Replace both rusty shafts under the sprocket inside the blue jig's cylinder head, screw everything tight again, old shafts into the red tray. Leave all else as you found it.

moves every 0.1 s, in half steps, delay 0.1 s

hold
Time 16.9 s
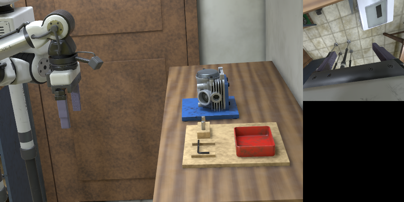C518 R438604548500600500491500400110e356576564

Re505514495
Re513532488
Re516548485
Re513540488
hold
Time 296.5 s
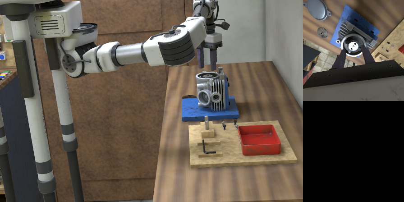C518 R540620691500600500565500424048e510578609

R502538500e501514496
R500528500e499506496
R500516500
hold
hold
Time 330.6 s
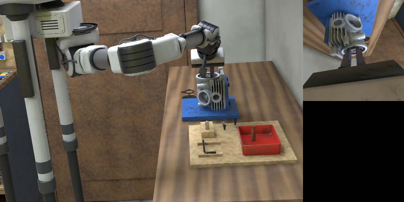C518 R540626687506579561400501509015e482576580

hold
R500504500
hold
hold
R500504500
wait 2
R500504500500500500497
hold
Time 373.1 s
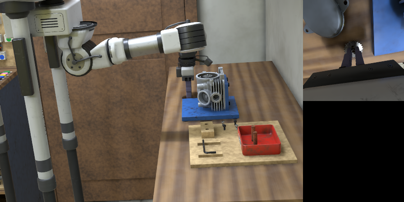C518 R525659732499600500493500400012e522579645

hold
R500498500
R500494500
R500488500
R500482500e498486500
R500468498e497478497
R500448498e494468490
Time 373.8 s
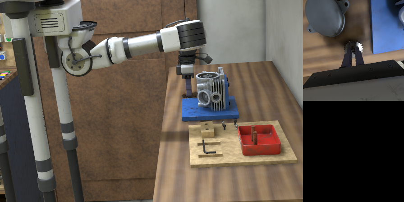C518 R525655732499600500492500400012e522576645

R502422492e490458488
R503402486e487452477
R509392477e484450472
R514392466e479448465
R518400453
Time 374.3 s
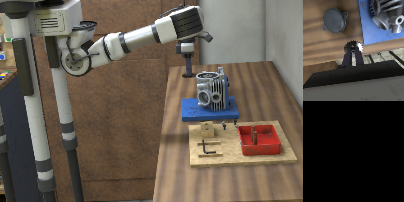C518 R526632728500600500492500400012e519567640

R523410440e481484445
R529426422e482506431
R536446410
R538476402
R538502402
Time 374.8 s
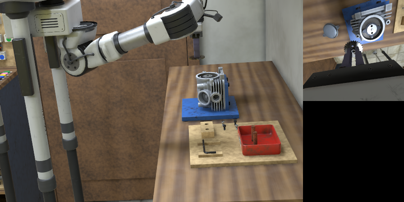C518 R534612708500600500492500400012e513562624

R530528420e475520437
R522542445e483520457
R513540470
R505530487
R501520496
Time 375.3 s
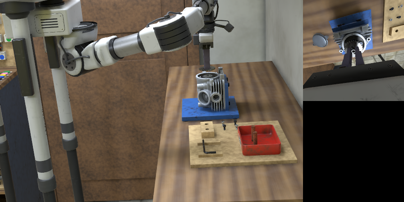C518 R540620692499600500493500400012e508568609

R500512498
R500506500
hold
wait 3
R500502500
R502506500
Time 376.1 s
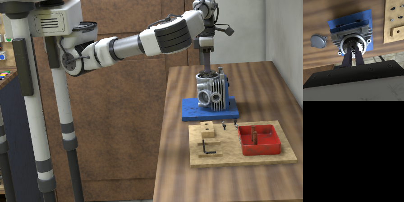C518 R540622691499600500493500400012e508569608

R502508500
R500506502
R498504502
R500504500
hold
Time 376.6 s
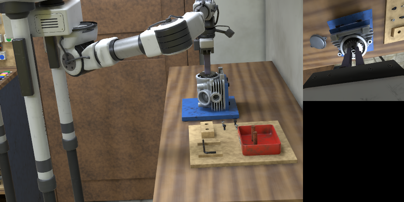C518 R540624692499600500493500400012e508570608

R500502500
R500504500
hold
R500502500
hold
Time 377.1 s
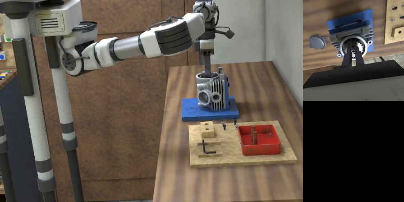C518 R540625691499600500492500400012e508571608

hold
hold
R500500500
R500502500
R500504500
hold
hold
R500502500500500500510
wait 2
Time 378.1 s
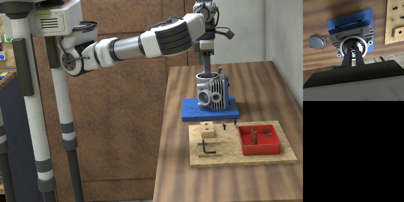C518 R540625691499600500492500400014e508571608

hold
R500496500
R500490500
R500482500
R500476500
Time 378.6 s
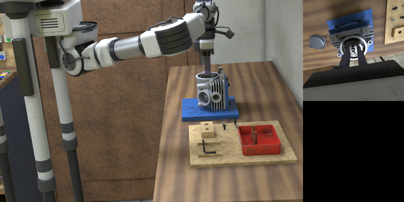C518 R540624691499600500493500400022e508570608

R500474500
R500474500e497482503
R500478500
hold
hold
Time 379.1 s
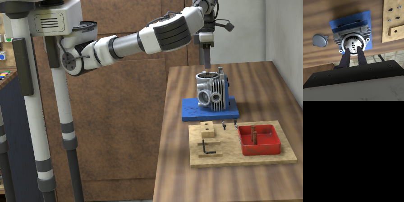C518 R540618691499600500493500400022e508567609

hold
R504492480500500500495
R507484457
R510486426
R515498403e451504434
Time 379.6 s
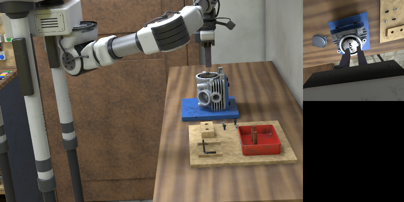C518 R541615685500600500493500400022e503567602

R518514389
R518530387
R517550393
R515568403e450540446
R513584421e460542459
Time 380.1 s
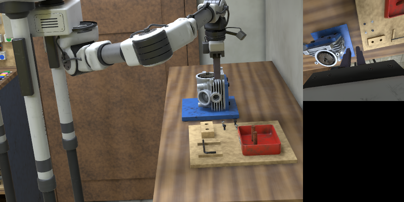C518 R545624656499600500493500400017e489575585

R509592441e470548469
R506588464e483544482
R504572482e488536487
R502550492e493524492
R501532496e498516498
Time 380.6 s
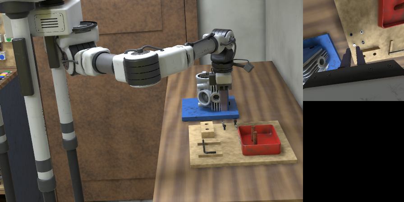C518 R547644645499600500493500400017e485585580

R500518498e498510498
R500512500e500504500
hold
hold
hold
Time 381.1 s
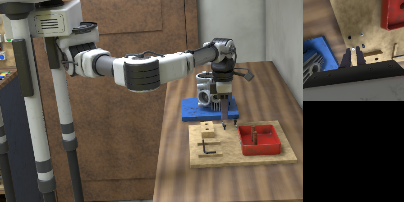C518 R547649644499600500493500400017e485587580

hold
hold
R500510502
R500516502502502498500
R500518502
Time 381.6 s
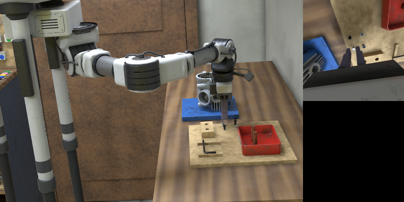C518 R547651644500600501492501400017e484588580

R500518500500500500500
R500516500
R500512500
R500508500
R500504500
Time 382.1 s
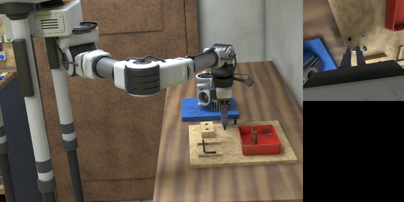C518 R546655644500600501492501400017e485591580

hold
hold
R500500500500500500497
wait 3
R500500500500500500497
hold
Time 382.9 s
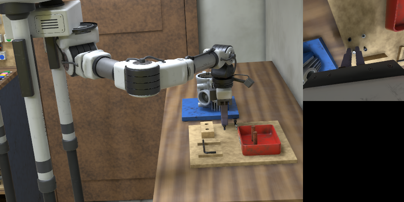C518 R547655644500600501492501400011e485591580

R500500500500500500497
hold
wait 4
R500498500
R500496500
R500490500
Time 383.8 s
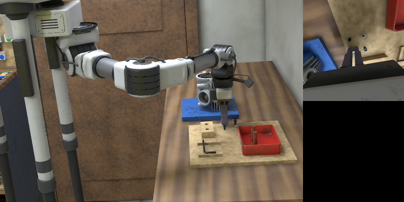C518 R546655644500600501492501400009e485591580

R500482500
R499466506
R497450514e507472506
R497428532e519458516
R497410551e527450524
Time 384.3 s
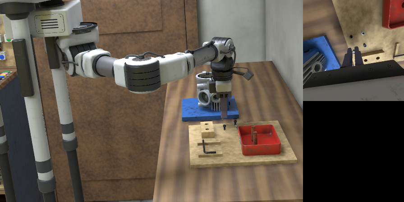C518 R546647646500600501492501400009e485587581

R495404569e536448534
R495406581e545450547
R493412590e549452556
R493420597e548450562
R492436603e550458570
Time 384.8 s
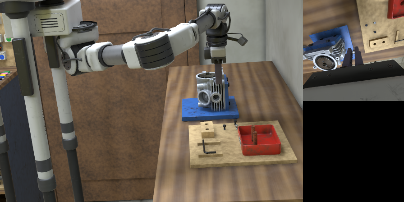C518 R545623665500600500492500400009e495573591

R493456607e549466574
R495492589
R496526565
R499538534
R499532512
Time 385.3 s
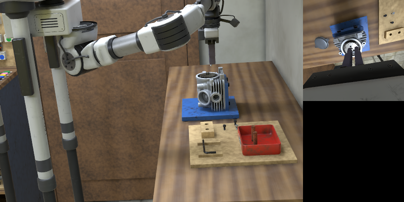C518 R544617690500600500492500400009e508568609

R500522502
R500514500
hold
hold
hold
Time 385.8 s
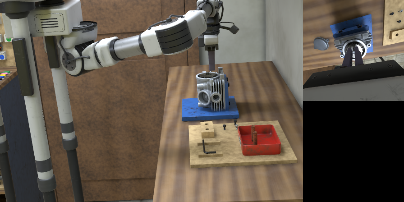C518 R544621691500600500492500400009e509570609

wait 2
R500504500
R500508500
R500510500
R500508500
R500504500
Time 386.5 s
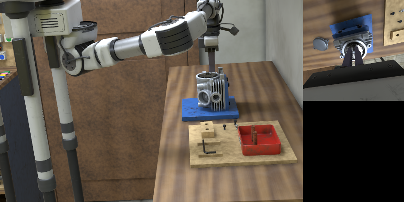C518 R544622691500600501492500400009e509571609

R500504500
hold
R500504500
hold
R500502500
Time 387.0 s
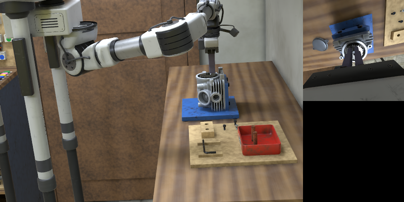C518 R544623691500600500492500400009e509571609

hold
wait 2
R500504500
R500506500
hold
R500502500500500500495
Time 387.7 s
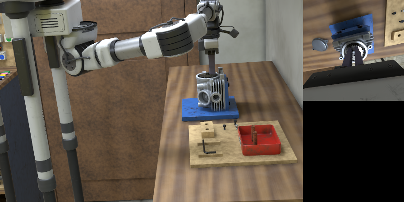C518 R544624691500600500492500400009e509572609

hold
hold
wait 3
R500502500500500500510
R500502500500500500507
hold
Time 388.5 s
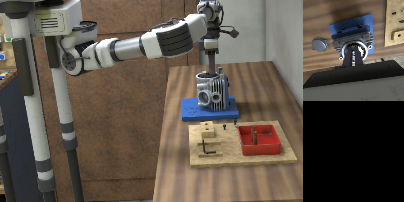C518 R544624691500600500492500400009e509572609

hold
hold
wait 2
R500498500
R500496500
R500492500
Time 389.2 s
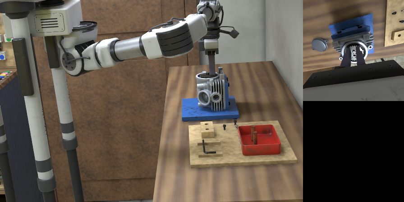C518 R544624691500600500492500400016e509572609

R500486500
R500480500
R502476490e493486494
R506476473e485486482
R511480447e475490466
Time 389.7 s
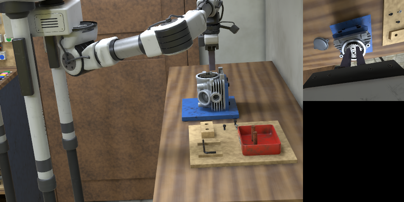C518 R544619688500600500492500400016e507569607

R515486421e464498449
R517494401e454508437
R519504392e450514436
R522516390e450520440
R521526392e451524444
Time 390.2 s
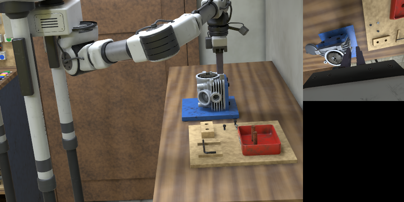C518 R548618665500600501492501400016e498570595

R519542396e453528451
R517558403e456536456
R516572417e466544466
R514584436e473544474
R509584457e483538484
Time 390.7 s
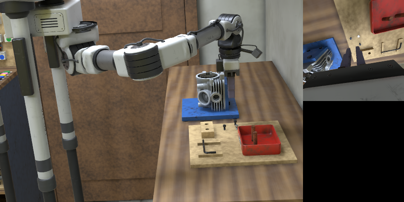C518 R553635638500600501492501400016e485582581

R503572476
R502552490
R501534496
R500522498
R500514500
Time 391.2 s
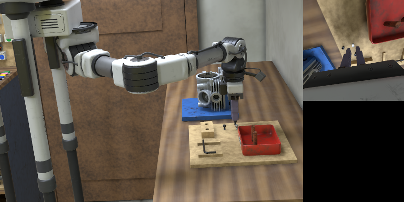C518 R554648635500600501492501400016e484588580

R500508500
hold
hold
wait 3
R500506500
R500514502
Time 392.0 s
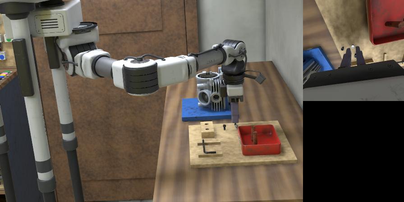C518 R554650635500600500492500400016e484590579

R500518502
R500516500
R500514500
R500512500
R500508500
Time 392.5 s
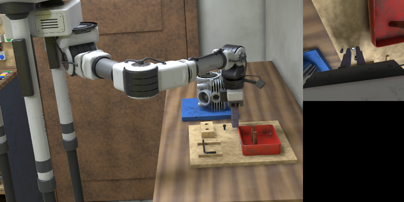C518 R554654635500600501492501400016e484592580

R500504500
R500502500
hold
hold
R500500500500500500497
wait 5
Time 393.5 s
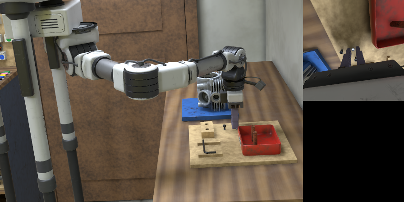C518 R554655635500600501492501400016e484592580

R500500500500500500497
hold
R500500500500500500497
hold
hold
